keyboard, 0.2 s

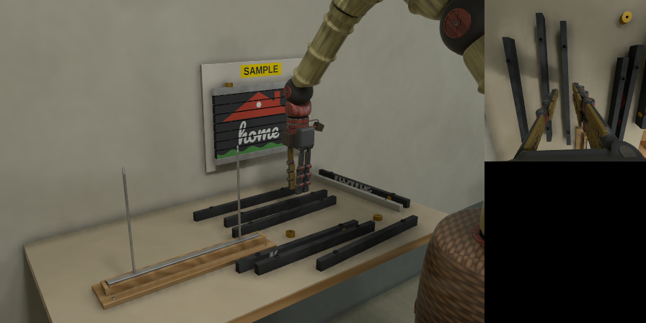R 154 435 1210, 0 100 0, 58 0 -81, 33. Base. Camera 538, -1 29 96, 100 2 0

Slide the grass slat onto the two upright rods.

> a6 f4 s5
